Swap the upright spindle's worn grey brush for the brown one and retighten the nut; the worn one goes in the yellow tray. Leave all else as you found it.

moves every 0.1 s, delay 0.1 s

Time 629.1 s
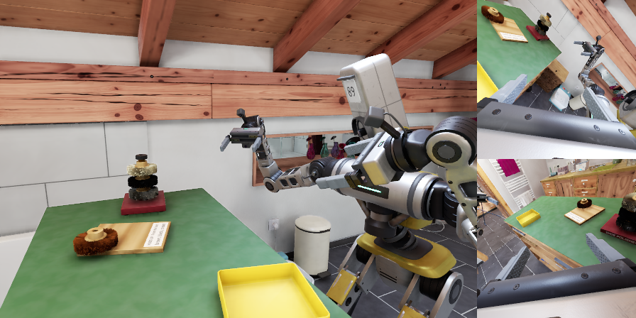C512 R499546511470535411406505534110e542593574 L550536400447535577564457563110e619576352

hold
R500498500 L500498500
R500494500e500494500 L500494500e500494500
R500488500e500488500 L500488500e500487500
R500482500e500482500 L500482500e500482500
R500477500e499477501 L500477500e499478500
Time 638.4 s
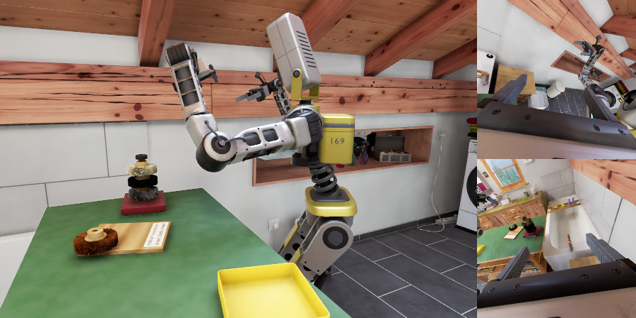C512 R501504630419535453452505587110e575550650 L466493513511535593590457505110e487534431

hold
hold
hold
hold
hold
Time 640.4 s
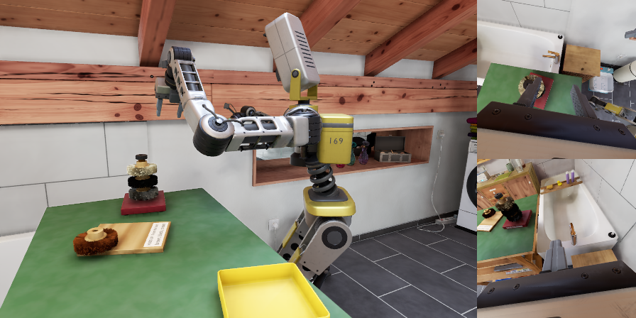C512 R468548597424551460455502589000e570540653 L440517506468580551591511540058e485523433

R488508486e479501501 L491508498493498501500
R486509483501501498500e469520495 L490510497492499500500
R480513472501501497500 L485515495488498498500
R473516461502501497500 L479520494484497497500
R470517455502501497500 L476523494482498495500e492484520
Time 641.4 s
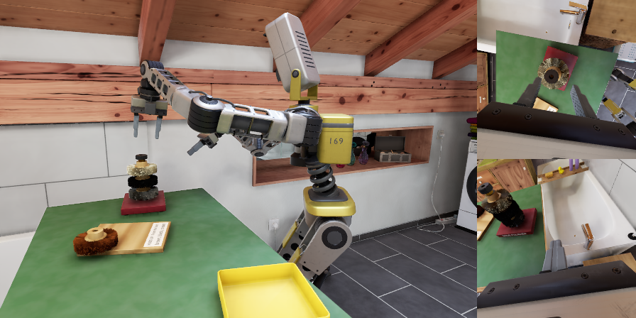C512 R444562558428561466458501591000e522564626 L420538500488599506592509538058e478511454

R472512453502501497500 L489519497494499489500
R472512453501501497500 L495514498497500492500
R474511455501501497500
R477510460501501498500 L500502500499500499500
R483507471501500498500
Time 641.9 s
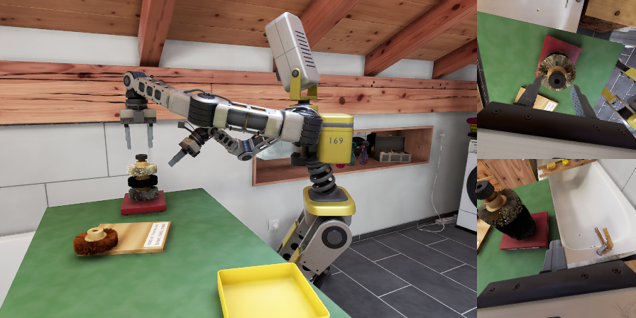C512 R430568533431566470460500591000e506563603 L417544499500600500592500538058e476510463

R489505483 L500500500
R495502493
R499501498
hold
hold
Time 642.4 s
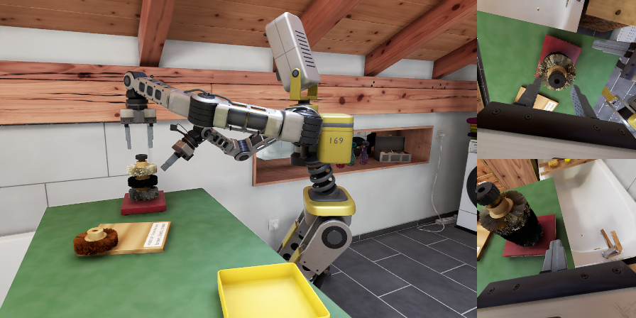C512 R428569528432567470459500591000e504562598 L417544499500600500592500538058e476510464

hold
R499504497 L501507500
R497509492 L501513500
R494518484 L501518499
R493524479 L501518499
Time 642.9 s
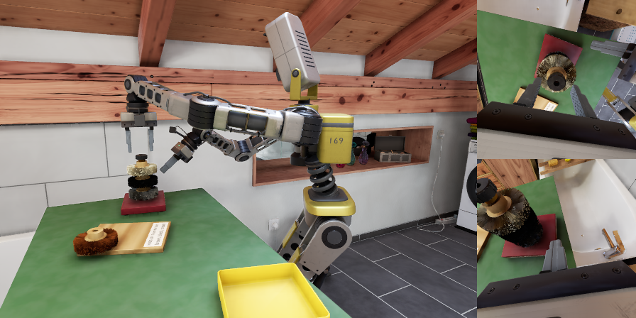C512 R427572526432567470459500591000e504563597 L418547499500600500592500538058e476512462

R494528481 L501515500
R495527486 L500510500500500500469
R497522492
R499516497500501500500 L500502500500499500500
R500512499 L500501500500495500500
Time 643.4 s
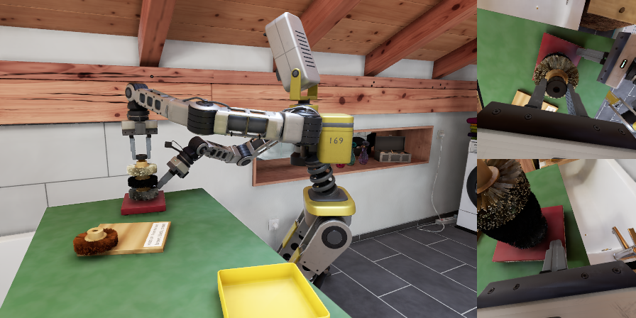C512 R424585519432567470460500591000e505567590 L418553499500600500592500539037e476515460

R500510500 L500501500500489500500
R500507500 L500501500500479500500
L500501500500467500500
L500501500500456500500
L500501500500448500500
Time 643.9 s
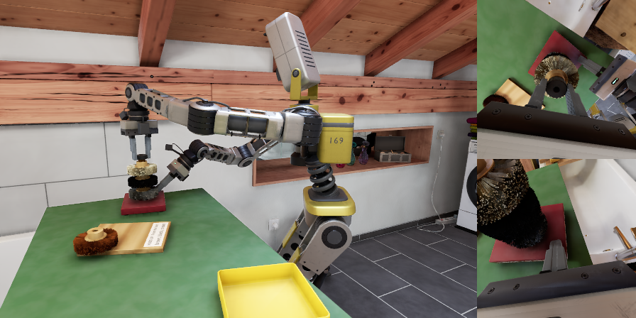C512 R424586518431566470460500592000e506568589 L418553499500600500565500576036e476515460

L500501500500444500500
L500501500500443500500
L500501500500443500500
L500501500500443500500
L500501500500443500500
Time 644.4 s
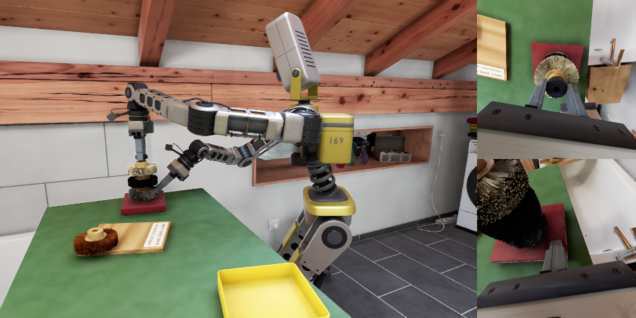C512 R424586518431566470460500592000e506568589 L418553499500600500468500595036e476516460

L500501500500443500500
L500501500500443500500
L500501500500442500500
L500501500500442500500
L500501500500443500500
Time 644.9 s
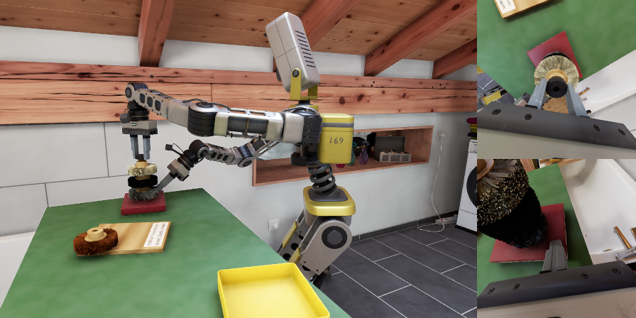C512 R424586518431566470460500592000e506568589 L418553499500600500405500530036e476516460

L500501500500443500500
L500501500500445500500
L500501500500455500500
L500501500500467500500
L500501500500481500500
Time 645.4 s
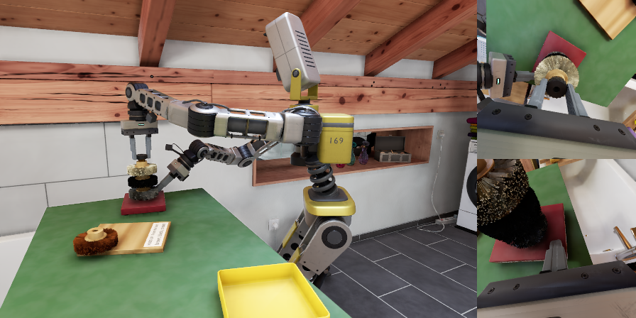C512 R424586518431566470460500592000e506568589 L418553499500600500421500439036e476517460

hold
hold
hold
L500501500500512500512
L500501500500525500500
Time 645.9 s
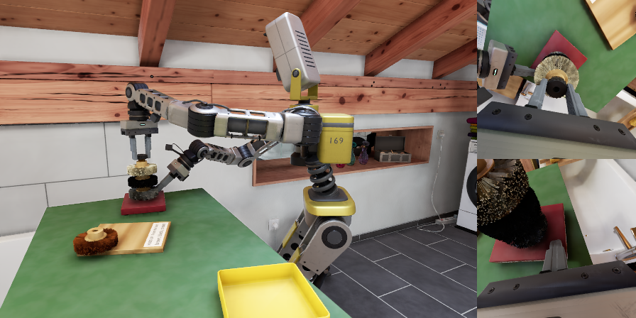C512 R424586518431566470460500592000e506568589 L418553499500600500421500438036e476517460

L500501500500540500500
L499500500500551500500
L499500500500556500500
L499500500500556500500
L499501500500557500500
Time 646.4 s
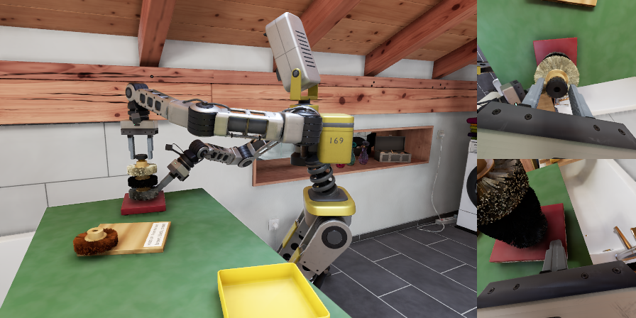C512 R424586518431566470460500592000e506568589 L418553499500600500401500512048e476516460

L499501500500557500500
L499500501500557500500
L499500500500556500500
L499501500500556500500
L499501500500557500500
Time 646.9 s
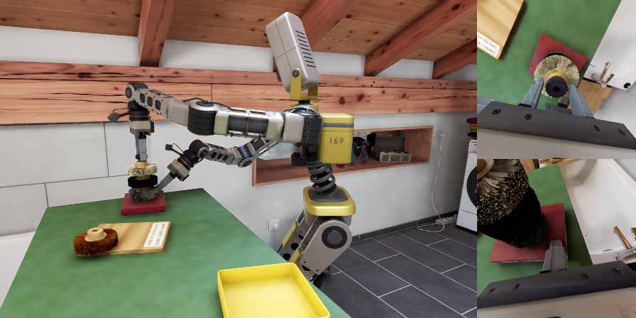C512 R424586518431566470460500592000e506568589 L418553499500600500469500595048e476516460

L500500500500557500500
L500500500500557500500
L499501500500557500500
L499501500500557500500
L499501500500556500500
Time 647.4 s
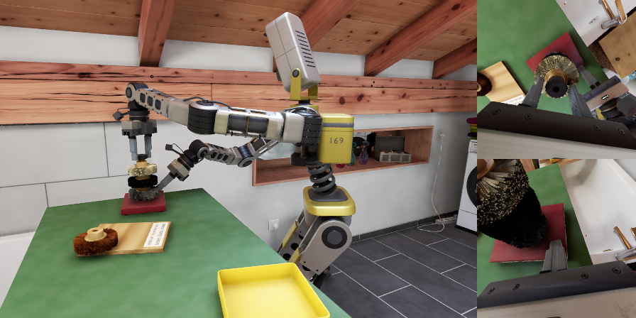C512 R424586518431566470460500592000e506568589 L418553499500600500559500581048e476515460

L499501500500556500500
L499501500500557500500
L500500500500557500500
L500500500500557500500
L499501500500557499500
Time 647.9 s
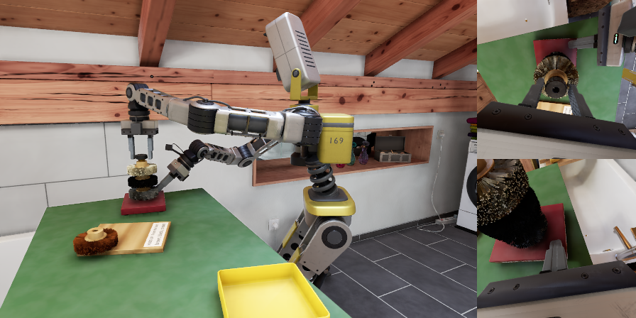C512 R424586518431566470460500592000e506568589 L418553499499600500598501480048e476515459

L499501500500556499500
L499501500500556500500
L499501500500557500500
L499501500500557500500
L499500500500557500500
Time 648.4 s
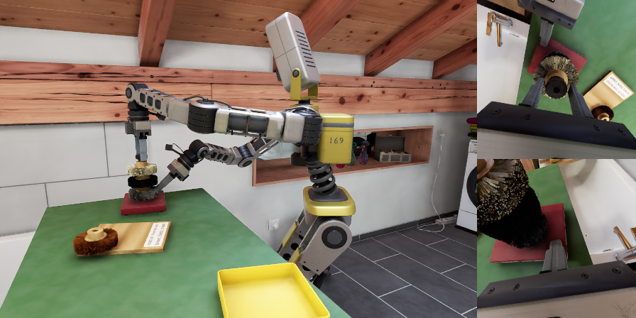C512 R424586518431566470460500592000e506568589 L418553499500600500533500406048e476514460

L499500500500555500500
L500500500500545500500
L500501500500531500479
L499501499500506500500
L499501500500482500500
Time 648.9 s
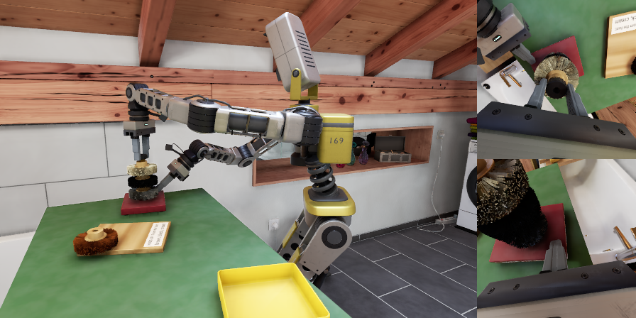C512 R424586518431566470460500592000e506568589 L418553499500600500470500405036e476514459

L499501500500462500500
L499501500500450500500
L499501500500444500500
L499501500500443500500
L499501500500443500500
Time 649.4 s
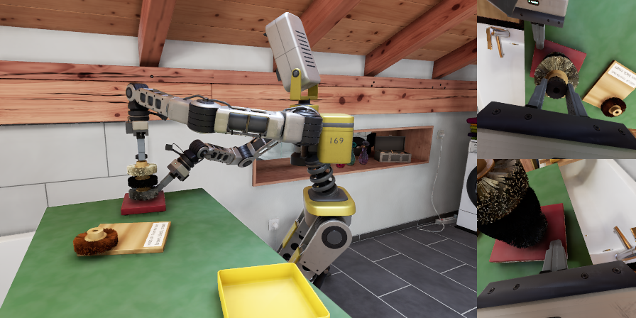C512 R424586518431566470460500592000e506568589 L418553499500600500554500416036e476514460

L499501500501443500500
L499501499501443500500
L499501499500443500500
L500501499501443500500
L500501499501443500500
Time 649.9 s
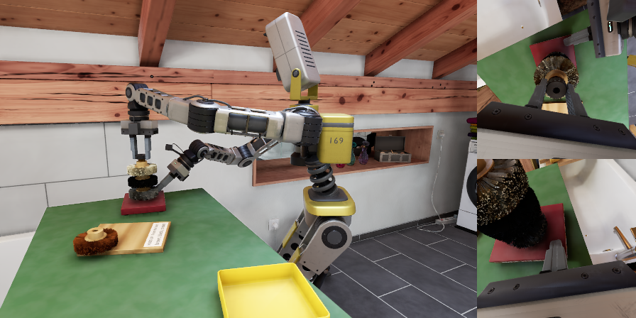C512 R424586518431566470460500592000e506568590 L418553499500600500600500493036e476514460

L500501499500443500500
L500501499500444500500e499505501
L500501499500444500500
L500501499500443500500
L501501499500443500500
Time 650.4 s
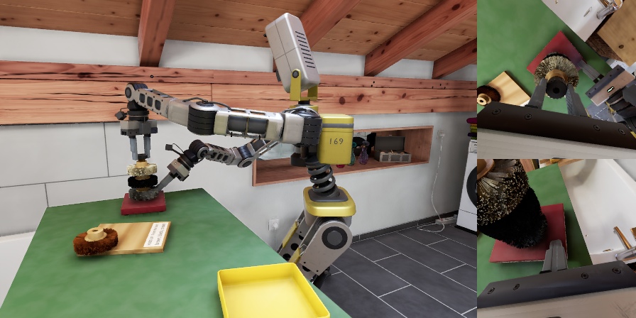C512 R424586518431566470460500592000e506568590 L418553499500600500548500588036e476516460

L501501500500443500500
L501501500500443500500
L501501500500443500500
L501501500500444500500
L501501500500444500500
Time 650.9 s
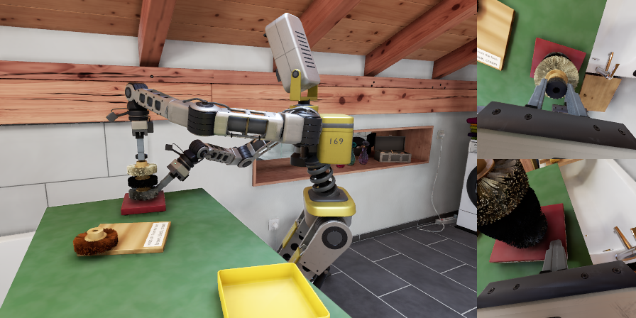C512 R424586518431566470460500592000e506568589 L418553499500600500449500586036e476516460

L501501500500443500500
L501501501500443500500
L500501501500443500500
L500501501500444500500
L500501501500444500500
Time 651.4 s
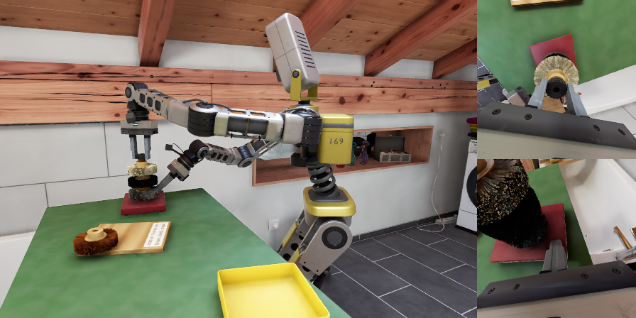C512 R424586518431566470460500592000e506568589 L418552499500600500400500499036e476516460

L500501501500445500500
L500501501500455500500
L500501501500467500500
L500501501500482500500
hold
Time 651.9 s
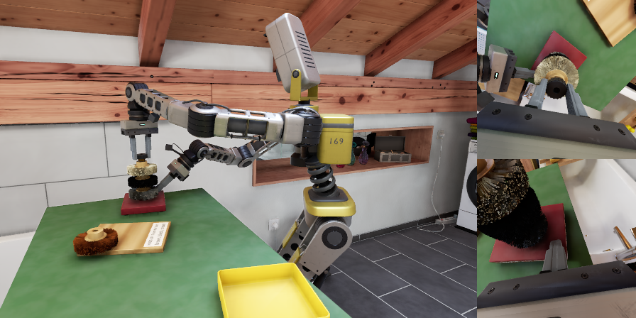C512 R424586518431566470460500592000e506568589 L418552499500600500424500435036e476517460

L499501501500499500500
hold
hold
L499501501500512500512
L499501501500526500500
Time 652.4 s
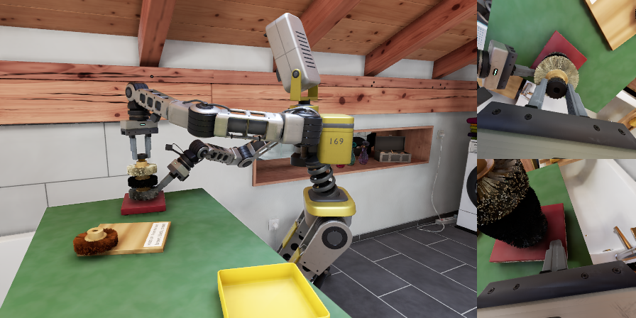C512 R424586518431566470460500592000e506568589 L418552499500600500424500435036e476517460

L499501501500540500500
L499500499500550500500
L499500499500556500500
L499500500500557500500
L500501500500557500500
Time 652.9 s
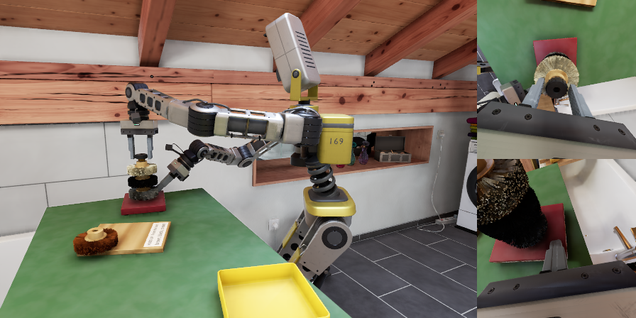C512 R424586518431566470460500592000e506568590 L418552499500600500403500522048e476516460

L500501500500557500500
L499501500500556500500
L499500500500556500500
L499500500500557500500
L499501500500557500500
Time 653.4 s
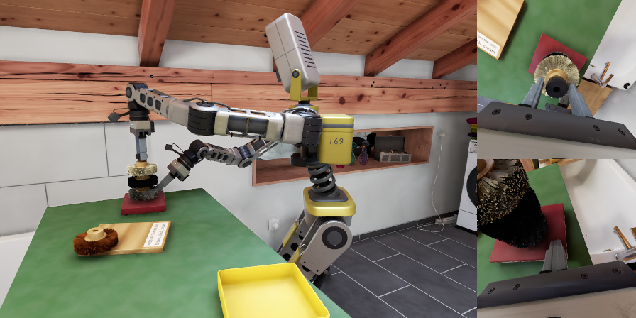C512 R424586518431566470460500592000e506568589 L418552499500600500460500591048e476516460

L499501500500557500500
L499501500500557500500
L499500500500557500500
L500501500500556500500
L500501500500556500500
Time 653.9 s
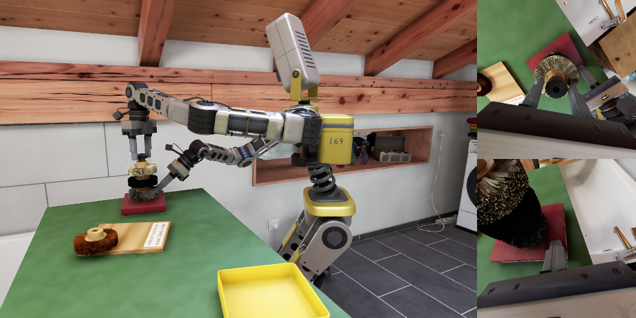C512 R424586518431566470460500592000e506568589 L418552499500600500567500575048e476515460

L499501500500557500500
L499500500500557500500
L499500500500557500500
L499500500500557500500
L499501500500556500500
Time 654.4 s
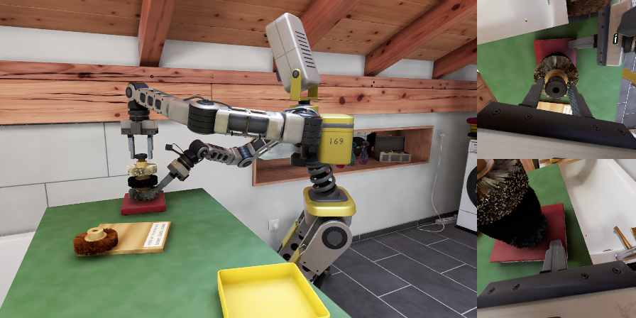C512 R424586518431566470460500592000e506568589 L418552499500600500600500491048e476515460

L500501500500556500500
L500501500500557500500
L499500500500557500500
L499500500500557500500
L499500500500557500500
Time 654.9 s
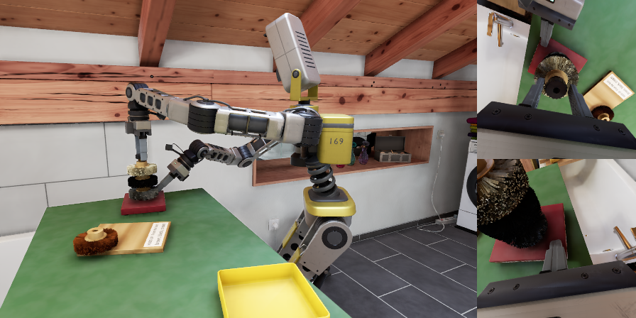C512 R424586518431566470460500592000e506568589 L418552499500600501533501406048e476514459

L499501500499555500500
L499501500499545500500
L499501500500531500479
L499500500500506500500
L499501500500482500500
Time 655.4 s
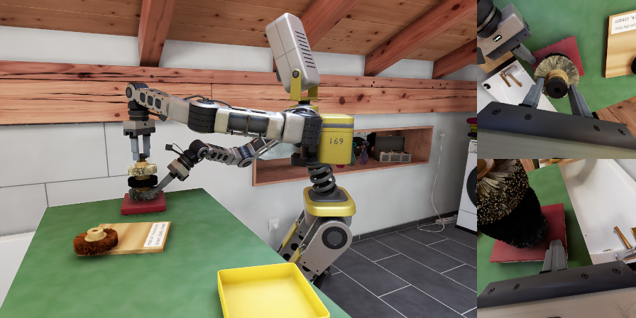C512 R424586518431566470460500592000e506568589 L418553499500600500470500405036e476514459

L500501500500462500500
L500501500500450499500
L500500500500444499500
L500500500500443500500
L500499500500443500500
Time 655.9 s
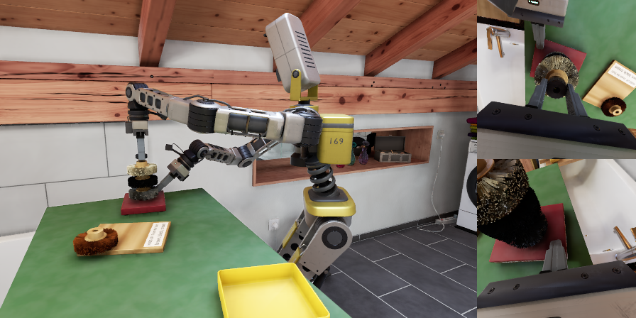C512 R424586518431566470460500592000e506568590 L418552499500600500553500416036e476514460

L500499500500443500500
L500499500500443500500
L500498500501443500500
L500498500501443500500
L500497500500443500500
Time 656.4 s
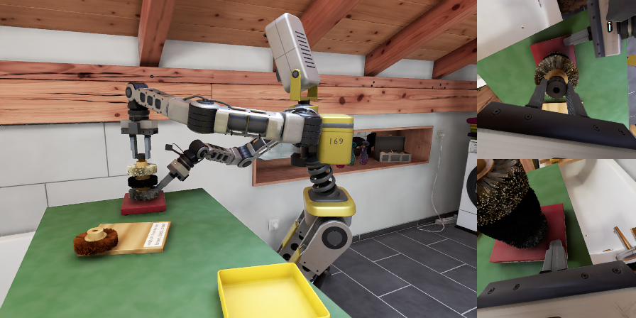C512 R424586518431566470460500592000e506568590 L418552499500600500600500503036e476514460

L500497500500443500500
L500497500501444500500
L500497500500444500500
L500497500500443500500
L500497500500443500500
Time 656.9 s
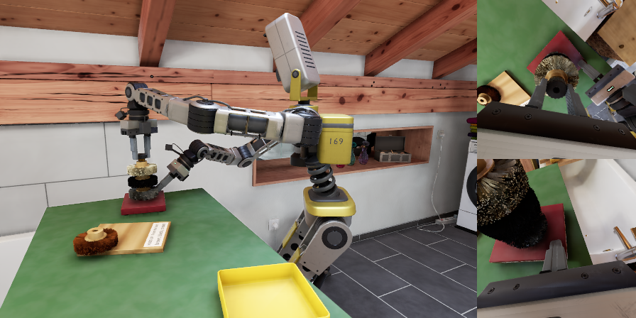C512 R424586518431566470460500592000e506568590 L418552499500600500557500582036e476514460

L500497500500443500500
L500497500500443500500e500503501
L500497500500443500500
L500497500500443500500
L500497500500443500500
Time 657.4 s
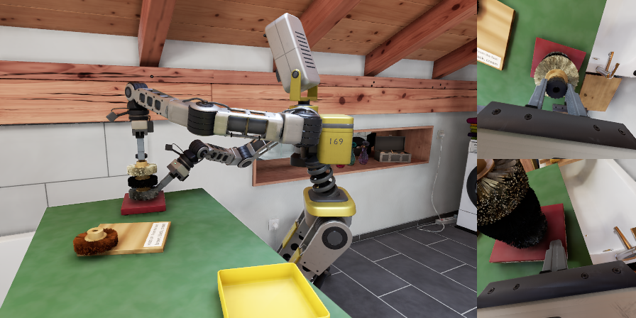C512 R424586518431566470460500592000e505568590 L418552499500600500449500586036e476516460

L500497500500443500500
L500497500500443500500
L500497500500443500500
L500497500500443500500
L500497500500444500500
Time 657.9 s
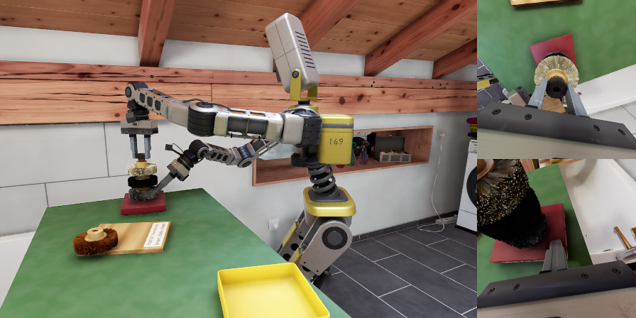C512 R424586518431566470460500592000e505568590 L418552499500600500400500499036e476516460

L500497500500445500500
L500497500500455500500
L500497500500467500500
L500497500500482500500
hold
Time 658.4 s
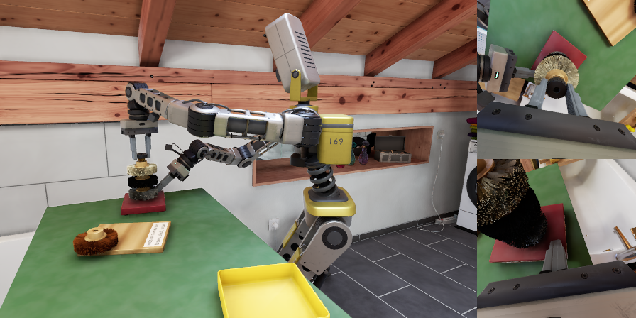C512 R424586518431566470460500592000e505568590 L418552499500600500424500435036e476517460

L500497500500499500500
hold
R501506502 L500497500500502500512
R502502504 L500497500500512500500
R504496506501500497500 L500498500500524500500
R507483510 L500503500499538499500
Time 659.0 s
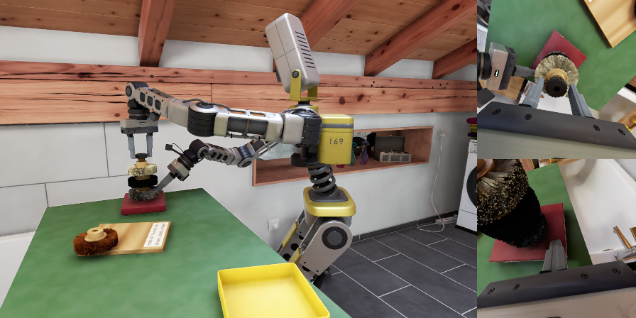C512 R425586519432567470460500592000e505568590 L418551499499600500418500443048e476516460

R512470514501500498500 L500503500500549500500
R523467516501500497500 L500501500500555500500
R533469515501500497500 L500501500500556500500
R537475512501500497500 L500501500500556500500
R535481509501500497500 L500500500500556500500
